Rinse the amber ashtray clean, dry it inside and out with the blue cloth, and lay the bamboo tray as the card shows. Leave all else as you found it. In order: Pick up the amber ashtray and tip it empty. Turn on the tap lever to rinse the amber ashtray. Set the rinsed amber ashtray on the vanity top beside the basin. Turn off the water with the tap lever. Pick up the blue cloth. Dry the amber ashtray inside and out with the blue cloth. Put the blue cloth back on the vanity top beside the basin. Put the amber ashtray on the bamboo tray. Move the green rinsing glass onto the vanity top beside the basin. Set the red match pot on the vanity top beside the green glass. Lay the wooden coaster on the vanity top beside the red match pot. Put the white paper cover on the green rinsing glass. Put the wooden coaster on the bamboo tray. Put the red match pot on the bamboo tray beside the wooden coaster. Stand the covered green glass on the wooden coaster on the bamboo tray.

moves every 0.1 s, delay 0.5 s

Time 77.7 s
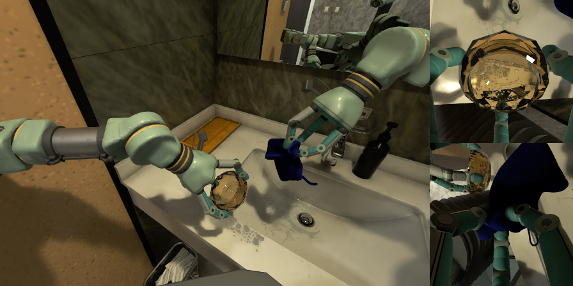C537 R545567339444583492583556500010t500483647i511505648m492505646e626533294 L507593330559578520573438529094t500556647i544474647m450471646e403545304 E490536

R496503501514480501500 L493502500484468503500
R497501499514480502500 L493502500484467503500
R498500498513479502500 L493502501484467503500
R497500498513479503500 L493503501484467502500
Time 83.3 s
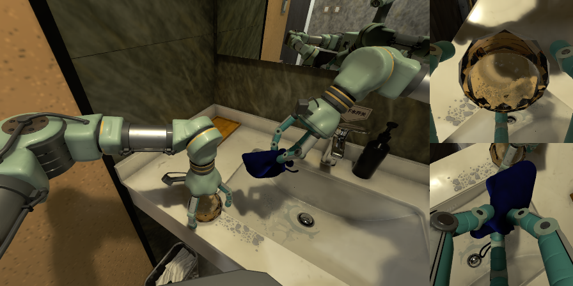C537 R540574342443582494499507600010t500483647i506508647m488501646e624537298 L493617336500600500441500580118t500567647i557467647m441466647e427547313 E490536

L499490498
L498479498t500504500i504498500m497498500
L496462497500503500500t500509500i508496500m493496500
L492450494500508500500
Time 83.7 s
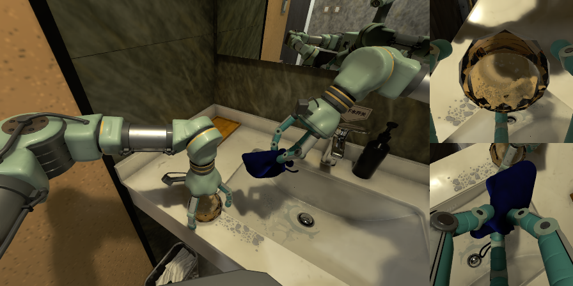C537 R540574342443582494499507600010t500483647i506508647m488501646e624537298 L493617336500600500441500580118t500567647i558467647m442466647e427547313 E490536

L483452488500520500500
R498499498 L474462480500533500500
R490500497501499501500 L466473475500542500500
R479502496502497501500 L463478472500546500500
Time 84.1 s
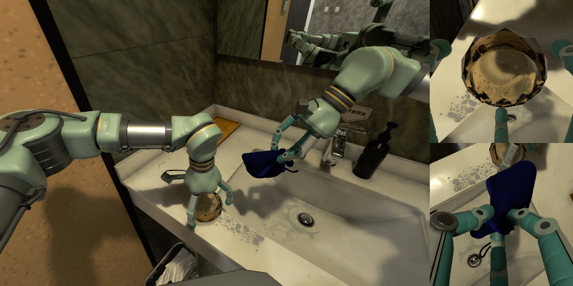C537 R540574342443582494499507600010t500483647i506508647m488501646e624537298 L492612336500600500441500581126t500571647i561465647m439465647e426543312 E490536

R461504494503495502500 L462480472500547500500
R446507493505494504500t500520489i476482480m527490482 L462481471500547500500
R434509491506492505500t500523487i473480476m531488478 L463481472500547500500
R430510490506492505500t500526484i470478471m534486473e464498535 L463482471500547500500
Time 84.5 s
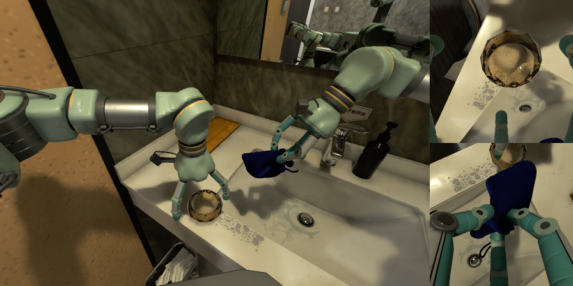C537 R539574342443582494499507600010t500483647i506508647m488501646e624537299 L485599331500600500467500594136t500576647i566462647m435462647e419533308 E490536

R428510489506491505500t500529481i467477466m537485469e460497536 L463482472500547500500
R428511490506492505500t500531479i465475462m539483465e456498536 L465482473500545500500
R428514490506493504500t500532477i464474459m541483462e451500536 L471485477500538500500
R430518491505494504500t500532478e447503535 L478488483499528500500
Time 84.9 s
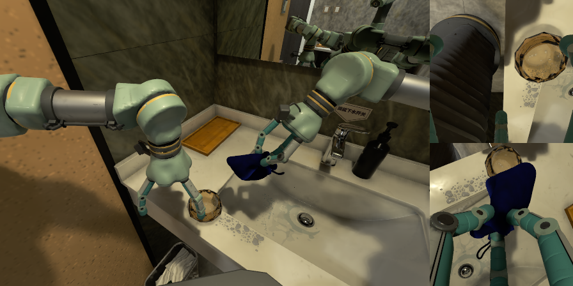C537 R525576340441580494492502600009t500483647i506508647m488501646e618537306 L474593322500600501519499598136t500576647i566462647m435462647e407527301 E490536

R437526491505494504500 L487493490499517500500
R448534493504495504500 L494496495
R467543495504496505500
R486548497503496507500
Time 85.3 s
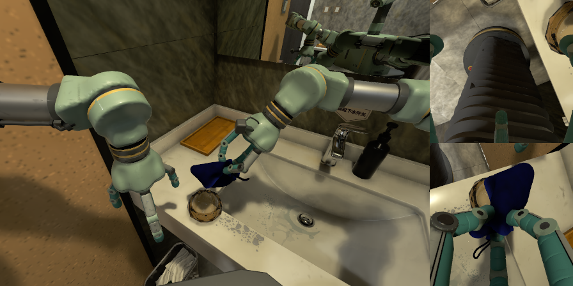C537 R502580338438578493483496599009t500484646i505508647m488500646e604536317 L463588314500600501564499577136t500576647i566462647m435462647e396522292 E490536

R505546499503496508500
R519541500502497508500
R530529502502498507500
R537519502502498507500
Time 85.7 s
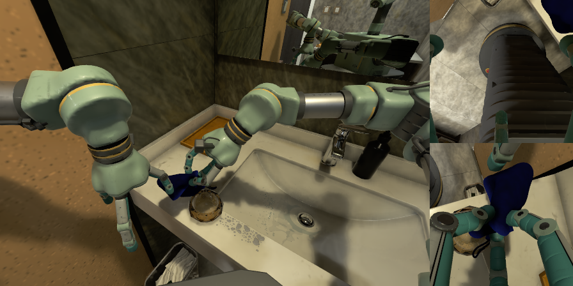C537 R484590335435576493478490597008t500484646i505508647m488500646e591539326 L460586311501600500575500566136t500576647i566462647m435462647e394521289 E490536

R541510503502498506500
R541507503501498505500
R536506503501499504500
R529506502500499503500m540483463
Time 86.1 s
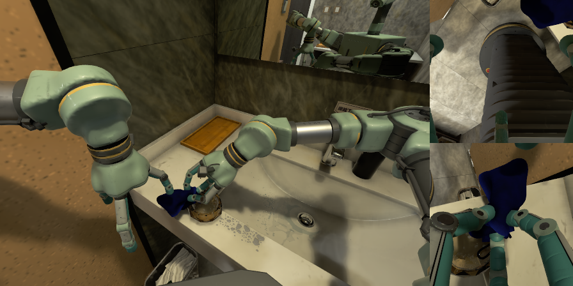C537 R487604335429570492475486596008t500484646i505508647m488500645e596552325 L460586311500600500575500566136t500576647i566462647m435462647e393521289 E490536

R519505501
R511504500
hold
hold
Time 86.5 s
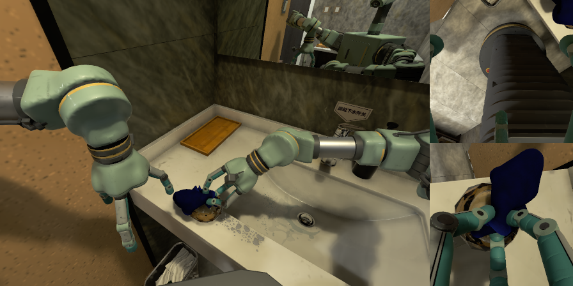C537 R499607337425566492475483595008t500484646i505508647m488500645e608558317 L460586311500600500575500567136t500576647i566462647m435462647e393521289 E490536

hold
R500499499
hold
hold
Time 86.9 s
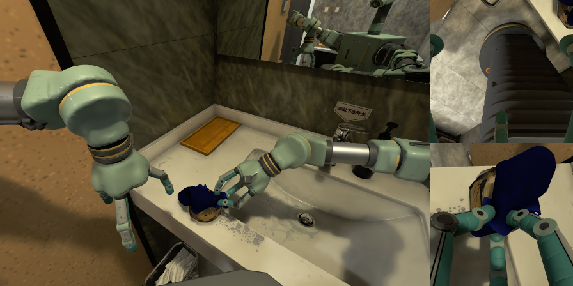C537 R504609338424565491474483595008t500484646i505508647m488500645e612560314 L460586311500600500575500567136t500576647i566462647m435462647e393521289 E490536

hold
R500500499501500501500 L505503503
L512508508
R499502498 L524517517
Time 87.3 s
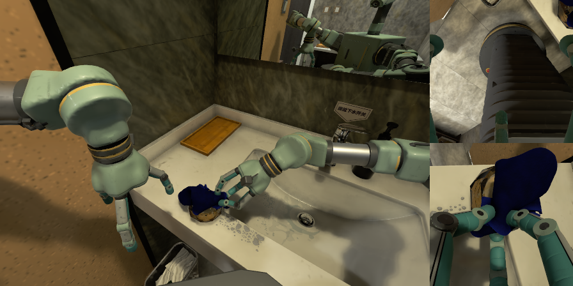C537 R505609338424565491474483595008t500484646i505508647m488500645e612560314 L460586311500600500575500567136t500576647i566462647m435462647e393521289 E490536

R499503498e498498502 L534524525500500501500
R499503498e498498502 L541531531
R499504499e498499502 L541535531
Re499504501 L532537524
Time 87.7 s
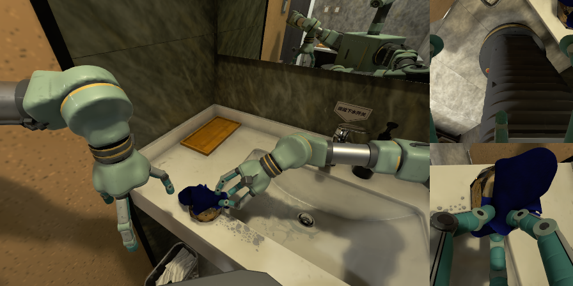C537 R505610338424564491475483595008t500484646i505508647m488500645e613561314 L461587312500600500575500566136t500576647i566462647m435462647e395521290 E490536

L520538515
L509537507
L503534501
L500528498
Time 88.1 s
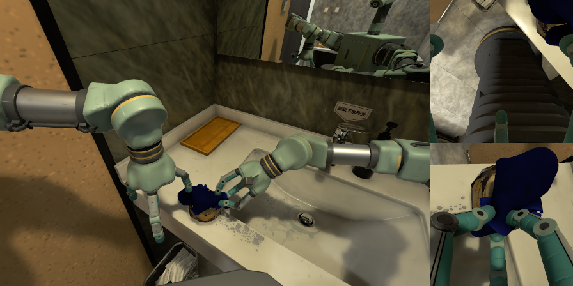C537 R505610338424564492475482595008t500484646i505508647m488500645e612560314 L473596322499600499575501566136t500576647i566462647m435462647e407526301 E490536

L500522496501501500500t500499500
L499518495
L499516495
L499514495
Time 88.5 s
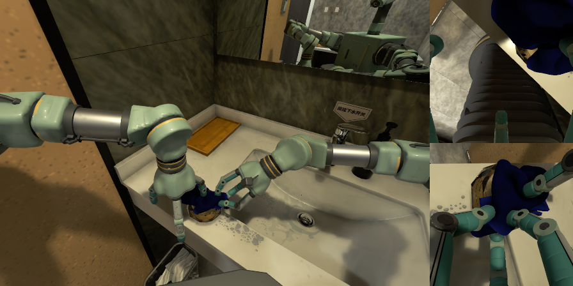C537 R505610338424564492475482595008t500484646i505508647m488500645e612561314 L478608326499600500575501567136t500576647i566462647m435462647e412535306 E490536

L499511496
Lt500496501
Lt500495501
Lt500494502
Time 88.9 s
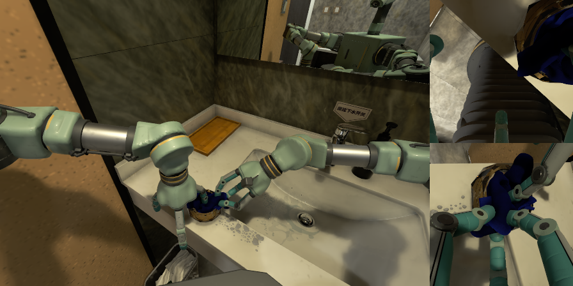C536 R505610338424564492475482595008t500484646i505508647m489500645e612561314 L478615325500600501575499566136t500577646i566462647m435462647e412539307 E490536

Lt500494502
Lt500493502
hold
Lt500492503
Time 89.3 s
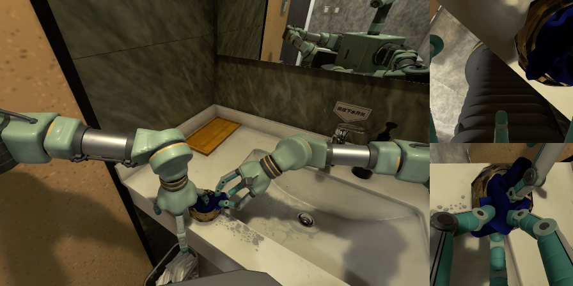C536 R505610338424564492475482595008t500484646i505508647m489500645e612561314 L479616325501600503575497566137t500579645i566462647m435462647e411541307 E490536

hold
Lt500492503
Lt500491502
L497504497t500491502
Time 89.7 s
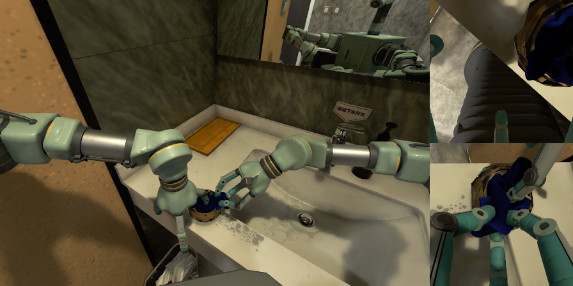C536 R505610338424564492475482595008t500484646i505508647m489500645e612561314 L479616325502600503575497566137t500578645i566462647m435462647e411541307 E490536

L496503497
R498502498 L496502498
L499502500
L499502503t500491503
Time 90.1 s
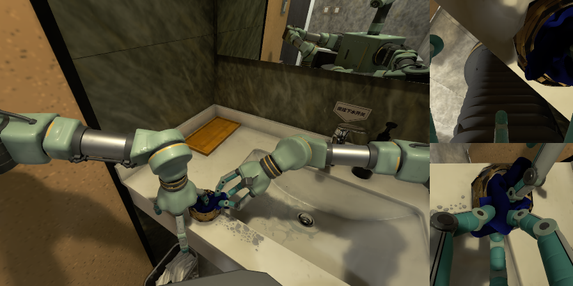C536 R505610338424564492475482595008t500484646i505508647m489500645e612561314 L479616325502600503575497566136t500577646i566462647m435462647e411541307 E490536

L498502506
L493502506
R498502498500500500500 L489502503
L486502499t500496501
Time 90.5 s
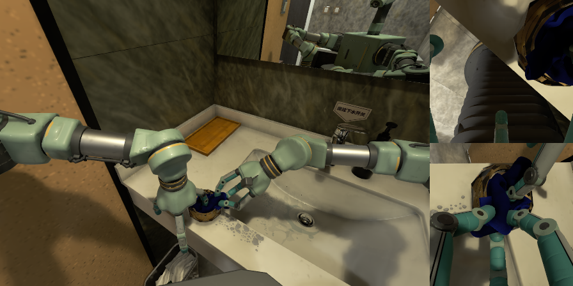C536 R505610338424564492475482595008t500484646i505508647m489500645e612561314 L478616325502600503575497566136t500576646i566462647m435462647e411541307 E490536

L486502493t500496501
L489502489t500496501
L493502485
L499501484498498502500
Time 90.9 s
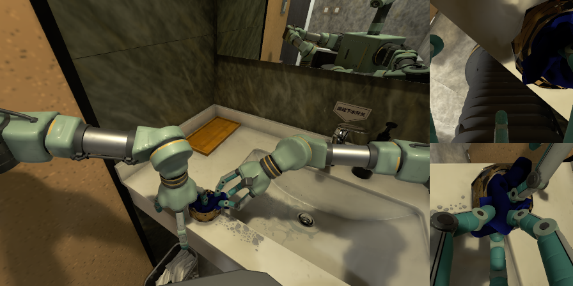C536 R505610338424564492475482595008t500484646i505508647m489500645e612561314 L478616327502600502576497565133t500573648i566462647m435462647e411540307 E490536

L505501485
L510501489t500490502
L514502493
L516502498t500490502
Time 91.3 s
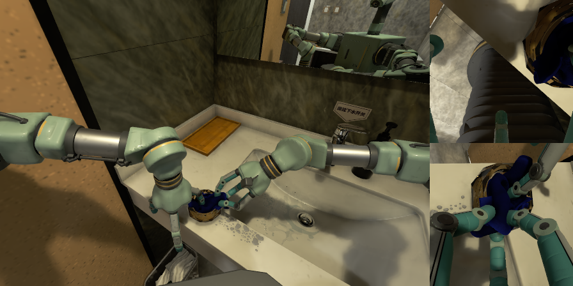C537 R505610338424564492475482595008t500484646i505508647m489500645e612561314 L475616324501600502576498565137t500578646i566462647m435462647e408540306 E490536

L516501505
L513501510
L508502513
L502502515t500501500
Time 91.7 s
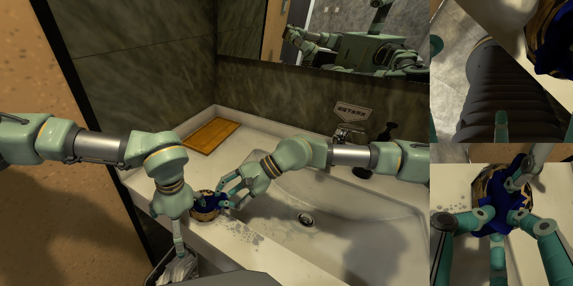C537 R505610338424564492475482595008t500484646i505508647m489500645e613561314 L478616321501600502574498567136t500576646i566462647m435462647e411540307 E490536

L496502516t500506499
L490501515t500509499
L484501512t500511498
L480501507t500512498
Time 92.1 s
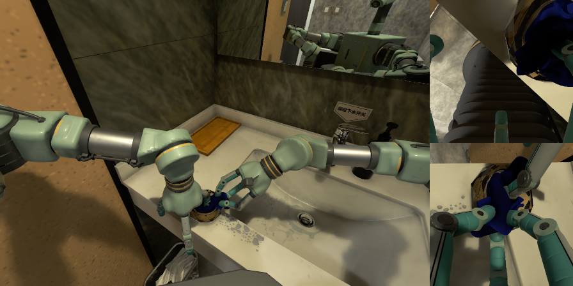C536 R505610338424564492475482595008t500484646i505508647m489500645e613561314 L482616325501600502574498567129t500565648i566462647m435462647e415540309 E490536

L478501503t500512498
L478501497t500509498
L480500491
L484500486
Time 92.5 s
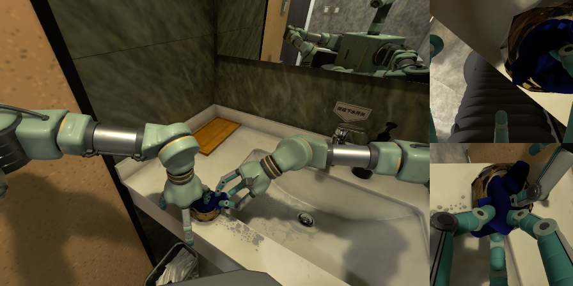C536 R505610338424564492475482595008t500484646i505508647m489500645e612561314 L480616329501600501576499566130t500567648i566462647m435462647e414540309 E490536

L488500482t500497501
L494500480t500494502
L499500479t500491503
L505500479t500489503
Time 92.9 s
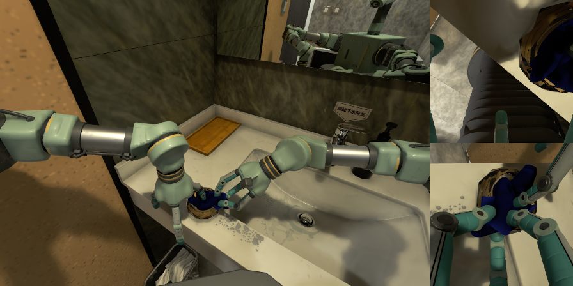C537 R504611338423564492475482595008t500484646i505508647m488500645e612561314 L474616328501600501576499565140t500582645i566462647m435462647e409540306 E490536

L510500481t500488504
L515501484t500487504
L518501489t500488503
L519501495t500489503
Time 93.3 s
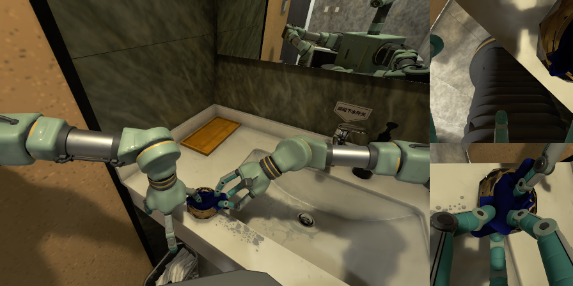C537 R504611338423564492475482595008t500484646i505508647m488500645e613561314 L472616323500600501575499566141t500585644i566462647m435462647e406540304 E490536

L519501500t500491502
L518501506
L516501510t500498500
L512501515t500502500
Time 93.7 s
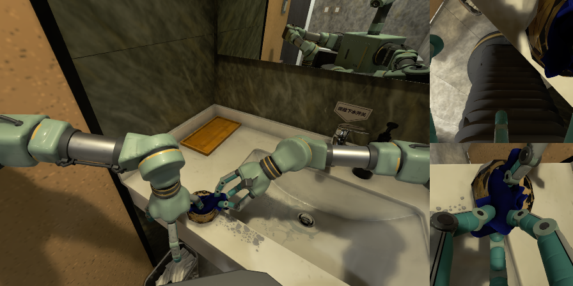C537 R504611337423564492475482595008t500484646i505508647m488500645e613561314 L477616319500600501574499567136t500577646i566462647m435462647e409540306 E490536

L508501517t500507499
L502501519t500512498
L496501520t500516497
L490501519t500520497
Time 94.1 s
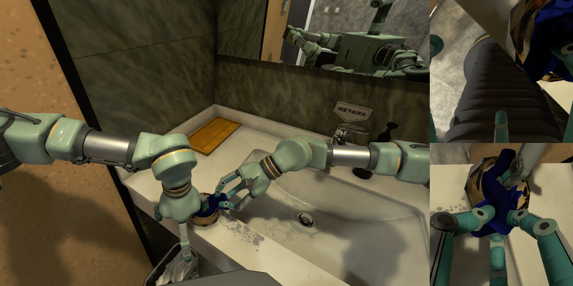C537 R505611338424564492475482595008t500484646i505508647m488500645e613561314 L482616321500600502574499567128t500564648i566462647m435462647e415540308 E490536

L485500516t500521496
L482500511t500521495
L480500505t500516495
L482500502
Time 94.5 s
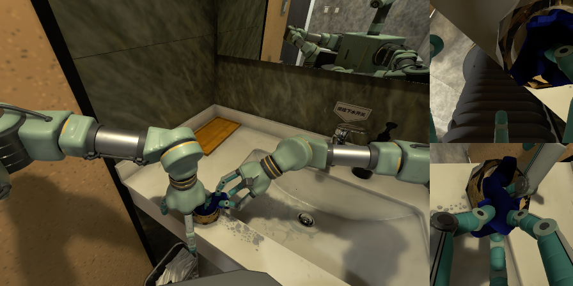C536 R505610338424564492475482595008t500484646i505508647m488500645e613561314 L483616326500600501575499566126t500561649i566462647m435462647e416541309 E490536

hold
L493499500t500503498
R499501498 Lt500499500
Lt500497501
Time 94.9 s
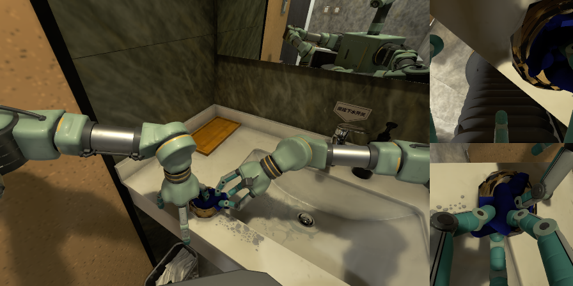C537 R505610338423564492475482595008t500484646i505508647m488500645e613561314 L478616329500600501576499565138t500579646i566462647m435462647e413540308 E490536

Lt500495502
L497499499t500494502
L494501495499498501500t500493502
L491502490t500493502
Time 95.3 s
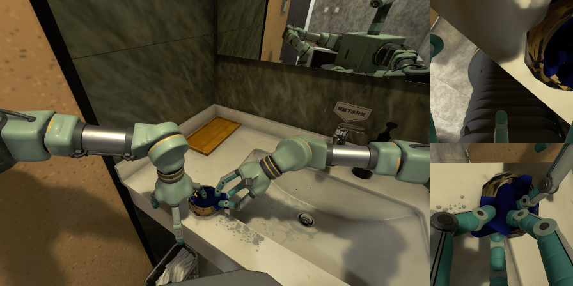C537 R505611338423564492475482595008t500484646i505508647m488500645e613561314 L475616329500600501576499565142t500585643i566462647m435462647e411540307 E490536

L490502485499498501500t500493502
L491500481t500492503
L495499478t500491503
L500499478t500490503
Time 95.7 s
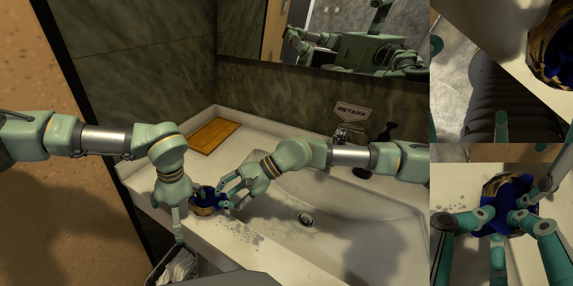C537 R505611338423564492475482595008t500484646i505508647m488500645e613561314 L475616329500600501576499566139t500581645i566462647m435462647e410540306 E490536

L507499479499499501500t500489503
L512499482t500489503
L517499486
L519499492t500492502
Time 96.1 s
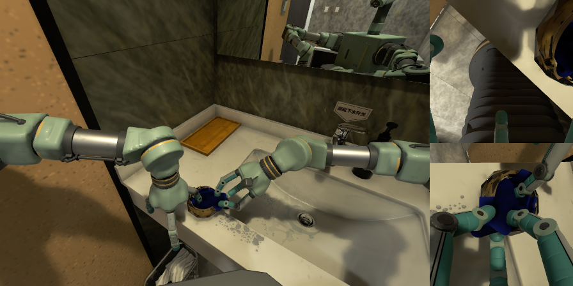C537 R504611338423564492475482595008t500484646i505508647m488500645e613561314 L473617324500600501575499567139t500581645i566462647m435462647e407540305 E490536

L520499498t500495501
L519499504
L517499509t500501500
L514498514t500504499
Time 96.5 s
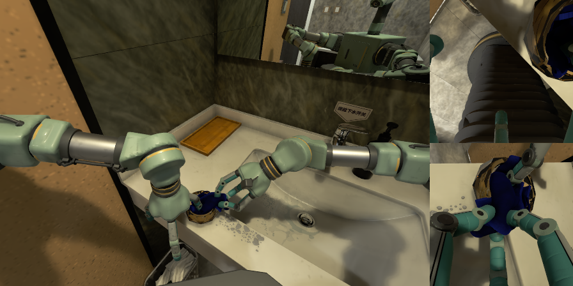C537 R505611338424564492475482595008t500484646i505508647m488500645e613561314 L476616319500600501574499568134t500573647i566462647m435462647e409540306 E490536

L509498518t500508499
L504498520t500512498
L497498520t500516497
L492498519t500518496
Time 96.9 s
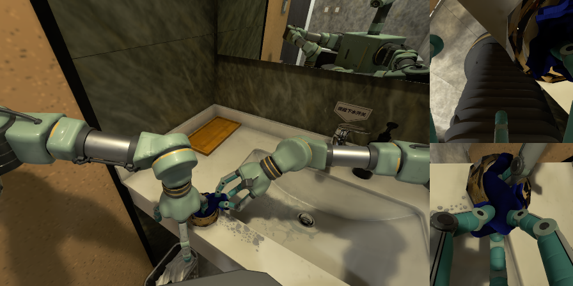C537 R505611338424564492475482595008t500484646i505508647m488500645e613561314 L482616320499600500573500568128t500565649i566462647m435462647e415540308 E490536

L486498516t500520495
L482498512t500519495
L480497505t500516495
L480497498
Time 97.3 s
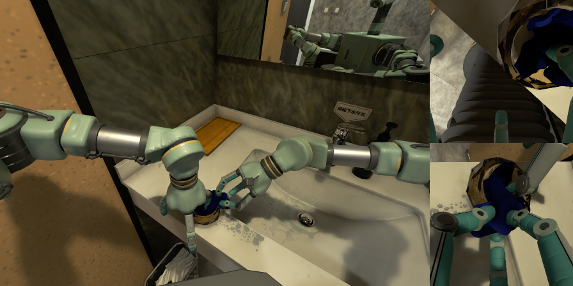C536 R505611338424564492475482595008t500484646i505508647m488500645e613561314 L483616326499600500574501567127t500564649i566462647m435462647e417540309 E490536

L481496492
L483496487t500501499
L488497483t500498500
L493497480t500495501
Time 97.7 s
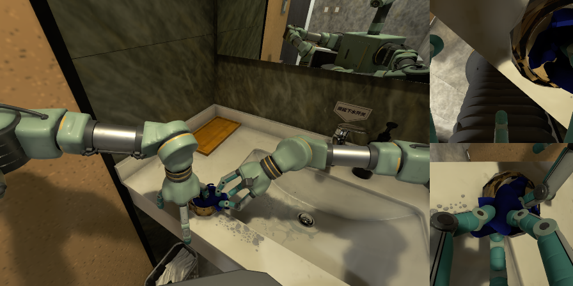C537 R505611338424564492475482595008t500484646i505508647m488500645e613561314 L478616329499600500574501567139t500581645i566462647m435462647e414540308 E490536

L499497478t500493502
L505497478t500491503
L511498481t500491503
Rt500527483i469477468m536486471 L515498485t500491503
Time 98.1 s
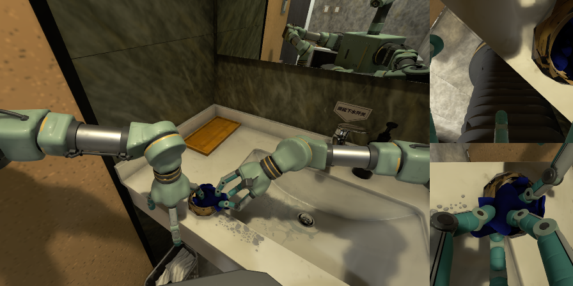C537 R505611338424564492475482595008t500484646i505508647m488500645e613561314 L473615326499600500574500567142t500586643i566462647m435462647e408539305 E490536

Rt500522488i474480477m530489480 L518498491t500492503
Rt500516492i481484484m524493487 L520498496t500494502
Ri482484485m523494487 L520498503
Rt500516492 L519498508
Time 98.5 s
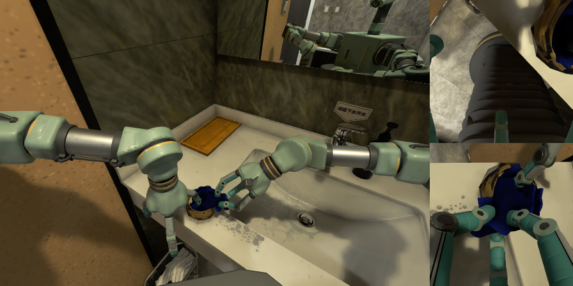C537 R505611338424564492475482595008t500484646i505508647m488500645e613561314 L474614320499600500574500567138t500580645i566462647m435462647e408539305 E490536

Rt500518491i479483483m525492485 L515498514t500502500
Rt500521488i476481478m529490481 L511498517t500505499
Rt500524486i472479474m532488477 L505498520t500509498
Rt500527483i469477469m536486472 L499498522t500512497
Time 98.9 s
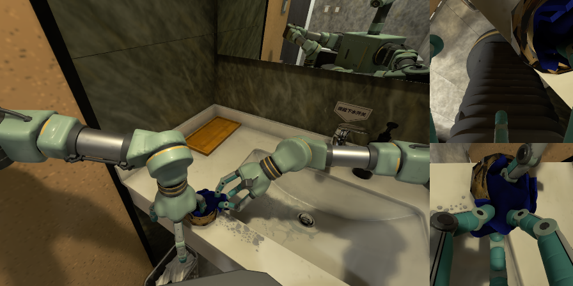C537 R505611338424564492475482595009t500484646i505508647m488500646e613561314 L480614318499600500574501568132t500571648i566462647m435462647e413539307 E490536

Rt500530480i467475464m538484467 L493498522t500515497
R496499496t500532478i465474459m541483463 L489496519t500507497i497502500m504502500
R495494496500500499500 L489491511t500503498i496502500
R495487496499500498500 L491484503t500501498i496502500m504502500
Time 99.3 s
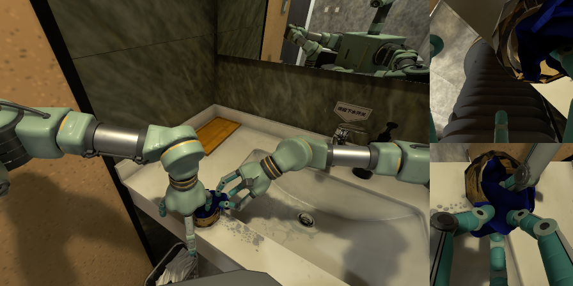C537 R505611338424564492475482595009t500484646i505508647m488500646e613561314 L484614323499600499574501567128t500564649i566462647m435462647e417539309 E490536

R495474496499501496500 L493473495t500502499i496502500m503502500
R496462497499501494500 L492463488i497501501m503502501
R504454498498503493500t500527483i469477468m536486471 L484459480t500495501i489506502m511507502
R515451499497504493500t500522487i474480476m530489479e504466494 L478463475t500500501i497502500m503502500
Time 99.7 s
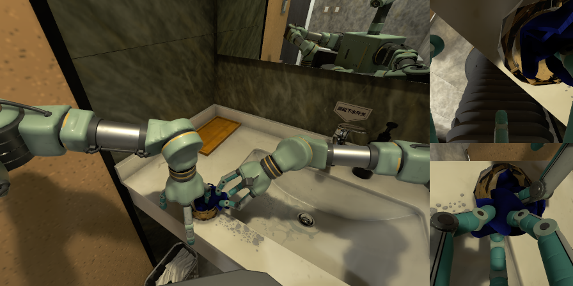C537 R505610338424564492475482595008t500485646i505508647m488500645e613560313 L481613328499600499574501567125t500566648i563464647m438464647e416538308 E490536

R531455501495506493500t500516492i481484484m524493487 L488476485500497500500t500492501i488507501m512507501
R545461503494506494500t500515492i482484485m523493487 L505490502500494500500t500504499i504498499m495497499
R554465505494507495500t500516492 L523501518499492500500i505497499
R559468506493507495500 L533506527500491500500
